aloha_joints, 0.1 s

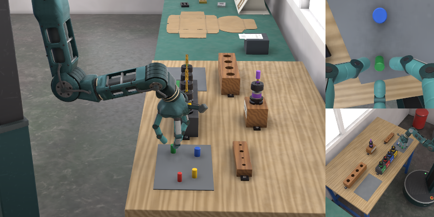R joints 46 0 106 32 -82 127, 355 -201 46, -1 0 -100, -99 -16 1, 35, tips 0 -25 152, 22 13 152, -23 14 152. Torso joints 796. Base. Camera -518 -1400 849, 52 74 -42, 82 -57 -1
[0.800, -0.001, 1.852, 0.557, -1.434, 2.219, 0.24, 0.000, -0.025, 0.152, 0.022, 0.013, 0.152, -0.023, 0.014, 0.152, 0.796, 0.000, 0.000, 0.000]

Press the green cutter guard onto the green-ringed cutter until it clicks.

[0.800, -0.003, 1.831, 0.559, -1.414, 2.206, 0.19, 0.000, -0.023, 0.152, 0.018, 0.011, 0.152, -0.020, 0.012, 0.152, 0.796, 0.000, 0.000, 0.000]
